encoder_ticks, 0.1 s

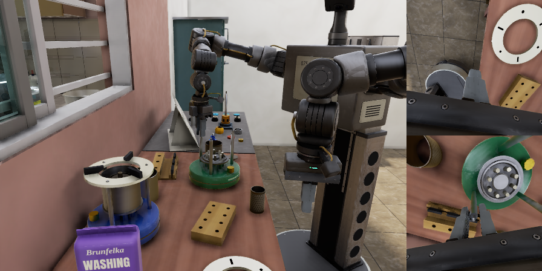R joints 109 32 -114 113 -71 10 162, 488 -233 181, 0 0 -100, -11 99 0, 19. L joints 112 48 -120 106 -73 11 20, 499 371 182, -1 0 -100, 81 -59 0, 0. Torso joints 661. Base. Camera 956 796 542, -40 -86 -31, -91 42 0
3287,2417,755,3334,1235,2158,3896,19,3328,2595,681,3259,1213,2172,2272,0,661,0,0,2048

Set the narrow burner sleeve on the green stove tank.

3344,2407,723,3343,1253,2197,3702,19,3330,2595,682,3259,1211,2174,2273,0,659,0,0,2048
